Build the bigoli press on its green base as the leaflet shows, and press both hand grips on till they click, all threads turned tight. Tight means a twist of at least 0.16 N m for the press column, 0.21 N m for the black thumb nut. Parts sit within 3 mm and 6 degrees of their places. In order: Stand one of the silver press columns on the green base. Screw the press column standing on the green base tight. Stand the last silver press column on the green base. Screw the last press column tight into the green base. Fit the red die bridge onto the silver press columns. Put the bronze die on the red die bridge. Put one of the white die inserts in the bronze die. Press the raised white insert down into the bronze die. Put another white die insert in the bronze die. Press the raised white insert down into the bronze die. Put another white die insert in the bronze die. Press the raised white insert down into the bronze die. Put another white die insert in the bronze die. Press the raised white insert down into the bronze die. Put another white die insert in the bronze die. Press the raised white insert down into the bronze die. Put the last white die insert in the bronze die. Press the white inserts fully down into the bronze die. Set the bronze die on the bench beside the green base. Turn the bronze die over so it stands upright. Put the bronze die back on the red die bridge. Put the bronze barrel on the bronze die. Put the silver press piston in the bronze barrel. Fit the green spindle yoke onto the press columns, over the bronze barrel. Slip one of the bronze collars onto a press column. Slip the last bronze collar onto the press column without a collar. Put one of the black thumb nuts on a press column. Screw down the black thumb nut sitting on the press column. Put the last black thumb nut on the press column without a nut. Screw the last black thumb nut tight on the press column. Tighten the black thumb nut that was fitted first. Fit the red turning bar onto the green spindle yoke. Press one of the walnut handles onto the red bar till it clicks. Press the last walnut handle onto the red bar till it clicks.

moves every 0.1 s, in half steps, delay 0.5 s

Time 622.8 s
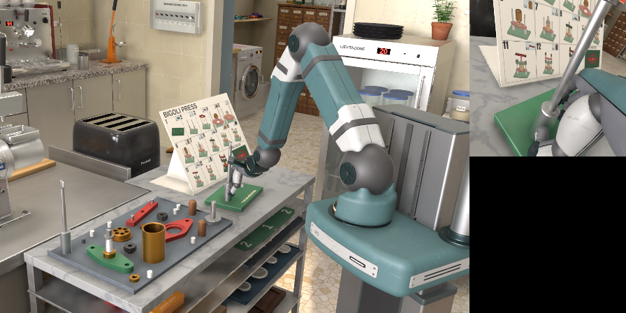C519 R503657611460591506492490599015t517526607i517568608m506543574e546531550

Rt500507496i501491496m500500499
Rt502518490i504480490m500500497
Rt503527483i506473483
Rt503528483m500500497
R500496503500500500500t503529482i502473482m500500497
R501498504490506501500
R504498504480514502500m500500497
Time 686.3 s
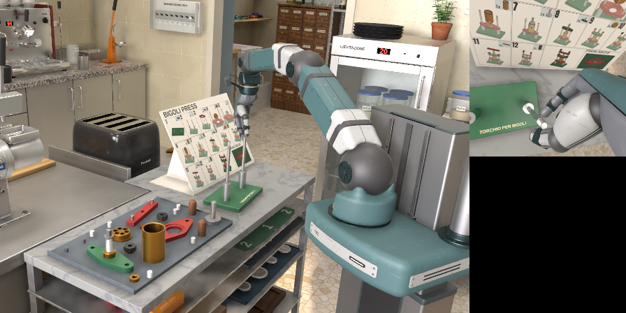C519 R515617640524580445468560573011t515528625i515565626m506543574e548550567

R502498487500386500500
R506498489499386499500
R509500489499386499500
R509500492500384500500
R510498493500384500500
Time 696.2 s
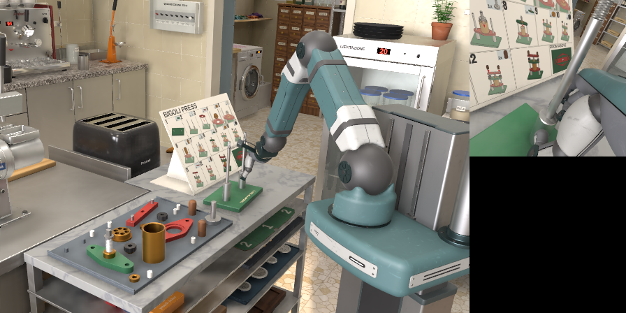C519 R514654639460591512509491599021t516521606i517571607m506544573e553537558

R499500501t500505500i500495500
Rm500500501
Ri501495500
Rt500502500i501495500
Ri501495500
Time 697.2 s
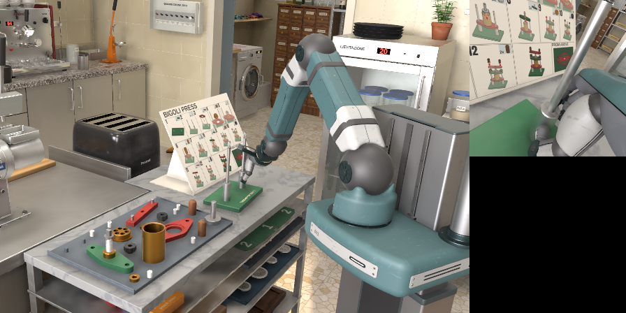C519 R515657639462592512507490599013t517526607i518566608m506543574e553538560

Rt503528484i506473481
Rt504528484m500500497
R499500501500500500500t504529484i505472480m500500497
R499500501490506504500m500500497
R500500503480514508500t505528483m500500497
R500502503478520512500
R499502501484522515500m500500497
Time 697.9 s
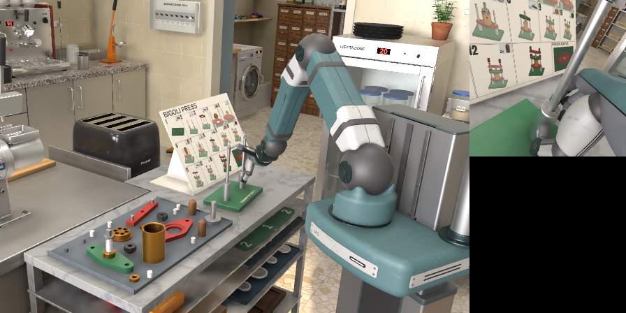C519 R515657639462592512508490599010t516528606i519565608m506543571e553538560

R499502499492522518500
R500502497501522524500t507529480m500500497
R500504497505524526500
R502504496506522527500
R502504496509520527500i506472481m500501499
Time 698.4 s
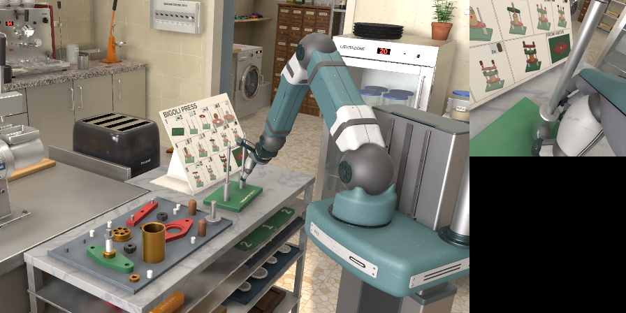C519 R515656639456590505519503598010t515529608i518564607m506544567e553538559

R502504496510520529500
R502504496512518530500
R500504497510516529500
R500502497505510517500
R499502499501504507500
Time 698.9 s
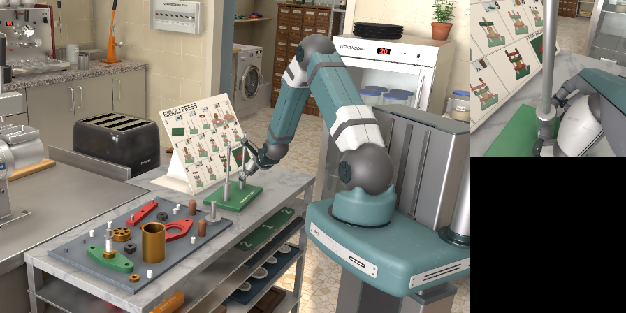C519 R514656639440578519536506593010t514529607i518564608m506544564e553539560

hold
hold
Rt506523486i504478487
Rt502509496i501492497
Rt500499500i500501500
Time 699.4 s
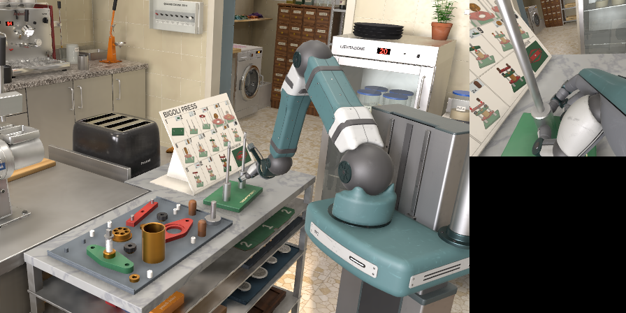C519 R515656639429562533546506588010t515529608i518564608m506545563e552543563

Rt499496500i499503500
Rt499494500i499505500
Rt500493499i499507500m500499505
Rt501497499i499504500m500498507
Rt502499499m500499507
R499498501500498497500m500500506
R497498503499492487500m500501504
R493498504497486476500t501501500
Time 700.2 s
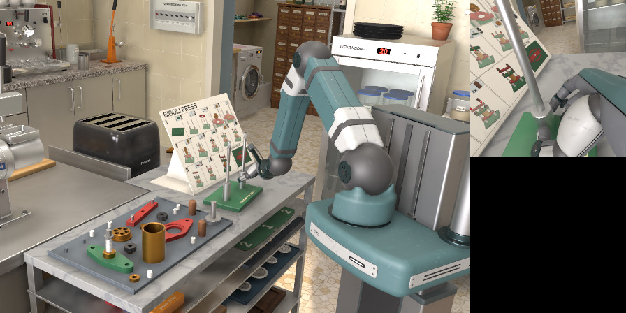C519 R514656639428562533547507588015t514526608i517567608m506545563e552543563

R494498503498482472500m500500502
R499496501498480472500m500500501
R500498500498480472500
R500498500501478472500
R499498501501478472500
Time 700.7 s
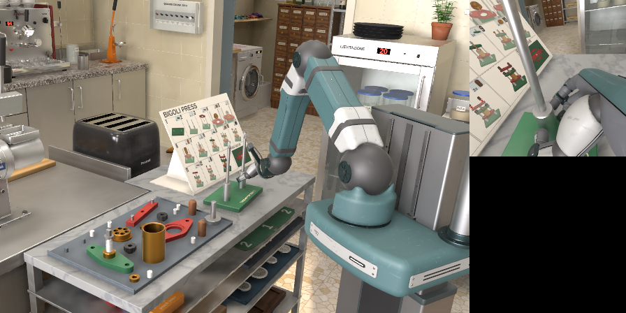C519 R514656639430565531545505589019t516522607i517571608m506543573e552543563

R500498503502478473500
R499498501505476473500
R499498501505478476500m500500501
R499498501503486486500
hold
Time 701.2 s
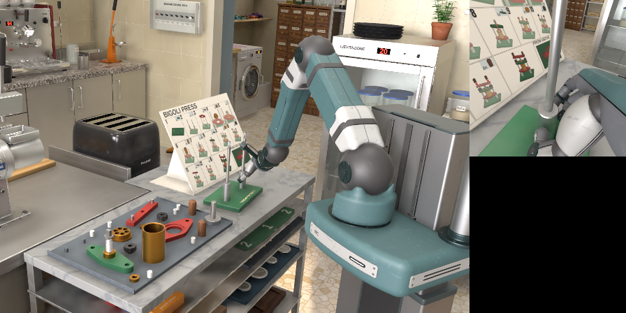C519 R514656639446582519527496596019t517523607i517571608m506543574e553539561

hold
Rt501505500i501495500
hold
Ri501495500
Ri500495500
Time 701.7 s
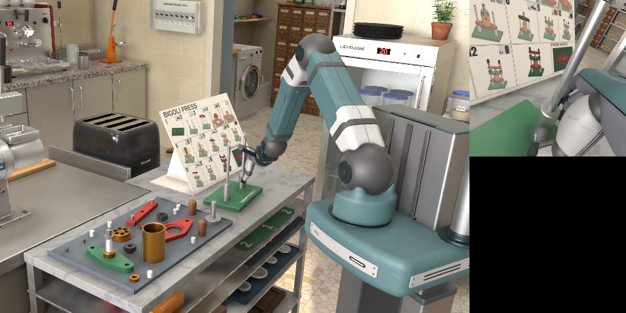C519 R515657639461591513508489599018t517523607i517571608m506543574e553538560

Rt500497499i500499499
Rt500508496i502489495m500500498
Rt501519490i504480487m500500497
Rt503527486i506474482m500500497
Rm500500497
Rt504528484i505472481m500500497
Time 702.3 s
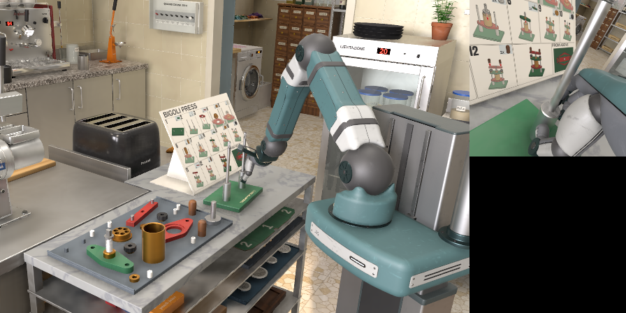C519 R515657639461591513507489599012t518527607i517566608m506543574e553538560

R500498503499500499500t504528484
R503500503489508502500m500500497
R506500503480516508500
R506500503480520511500
R507502502484520512500t506527482m501500497
R507502499492522518500
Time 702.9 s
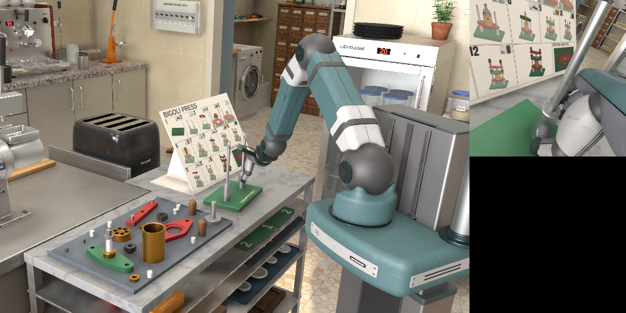C519 R514657639461591512507490599011t517529606i518565608m506545572e552538560

R509504497501524521500
R509504497505524526500t509527481m500500497
R509504495508524526500
R507504496509522527500
R507504496509520527500m500500497
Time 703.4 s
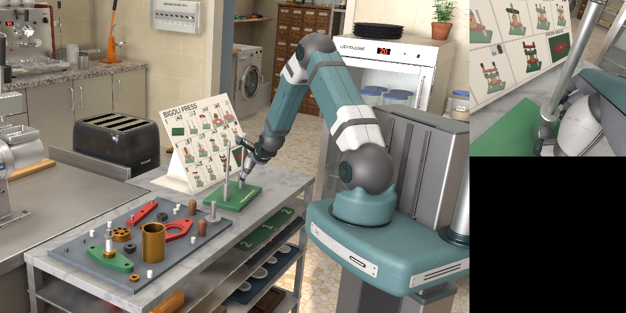C519 R514656639455589505520505598011t513530607i518565608m506545570e553538559

R510504496510520529500
R510504496510518529500
R509504497506512519500
hold
R506502497t510527482i506472479
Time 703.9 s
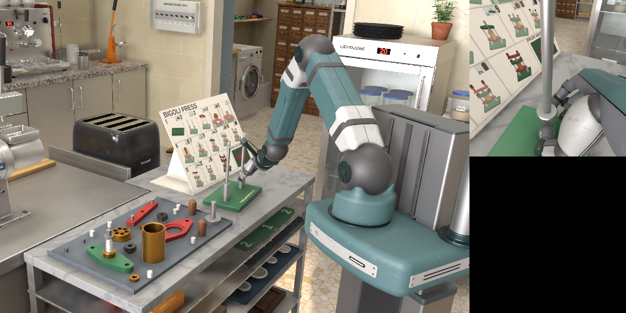C519 R513656639438576520537506593010t512530607i518565608m506546566e552539560

hold
R500500500500500500500
hold
hold
hold
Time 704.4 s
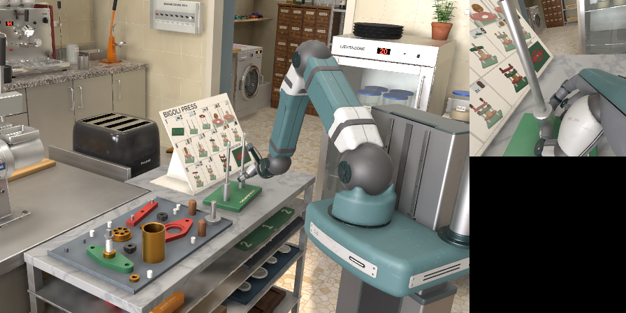C519 R514655639429562533546506589010t513530607i518565609m506546563e552543563

Rt510524485i505475483
Rt505511495i502488494
Rt500499500i500501500
Rt500497500i500503500
Rt499494502i499505500
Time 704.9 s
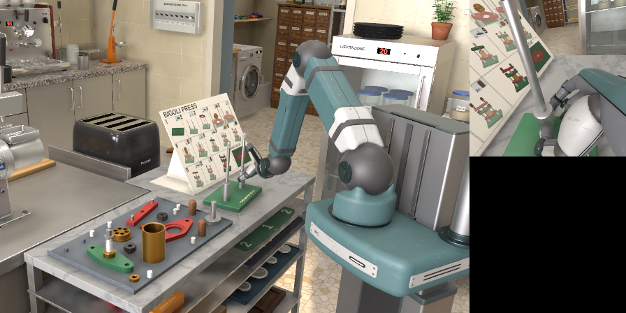C519 R514655639429562532545505589010t513530607i518565609m506546563e552543563

Rt501492501i499506499m500499504
R503500500t503495500i499503499m500498507
Rt503498499m500498507
Rt503501499m500500506
R497500503497496491500m500500504
R494502505495488480500i500499499m500500503
R496500504497482473500
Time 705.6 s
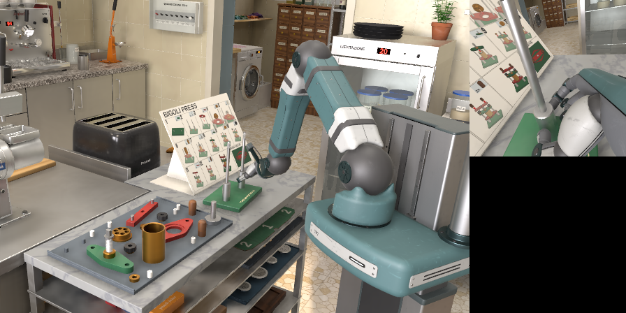C519 R513656639429562533546506589019t513523608i517571608m506545565e552543563

R499498501500480470500i500499500
R500498500500480470500
R500498500499480473500
R499498501501478472500
R499500501502478473500
